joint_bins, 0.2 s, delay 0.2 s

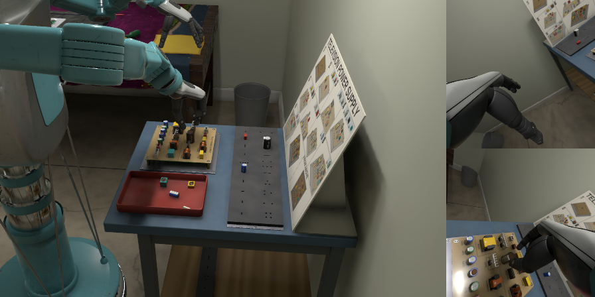R joints 106 33 -118 115 48 -48 75, 483 -76 84, 0 0 -100, 88 47 0, 13, tips 15 27 125, 16 66 125, 6 44 74. L joints 47 51 -30 128 45 -97 47, 470 261 170, 0 0 -100, -100 0 0, 96, tips 15 12 123, 21 -106 124, 4 -106 125. Torso joints 317. Base. Camera 455 -1037 654, 10 82 -56, 99 -11 2

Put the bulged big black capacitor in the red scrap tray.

122 127 128 125 121 129 130 33 128 128 128 128 128 128 128 128 128 128 128 128 128 128 128 128 255 128 128 128 128 128 128 128 128 128 128 128 128 128
